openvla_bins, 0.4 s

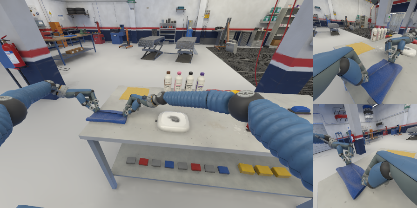R -222 65 863, -66 71 24, -44 -62 65, 0, tips 27 63 199, 31 83 200, 11 72 101, -19 69 90. L -455 33 903, 52 82 24, -55 54 -64, 0, tips 26 -60 199, 31 -81 200, 11 -72 101, -18 -69 90. Camera 588, 0 -82 -58

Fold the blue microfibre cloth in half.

129 128 128 129 128 127 0 128 128 128 128 128 128 128 128 128 128 128 128 129 128 128 128 128 128 0 128 128 128 128 128 128 128 128 128 128 128 128
